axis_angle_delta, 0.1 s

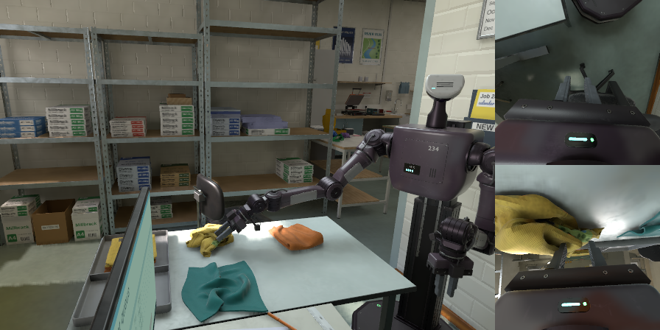R 753 -519 57, 71 -33 -62, 42 91 0, 42. L 415 222 53, 0 0 -100, -73 68 0, 26. Base. Camera 1439 476 662, -63 -74 -24, -77 64 2

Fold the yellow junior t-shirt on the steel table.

right position: 0.1 0.0 -0.1
left position: 0.0 0.0 0.0
base: 0.0 0.0 0.0
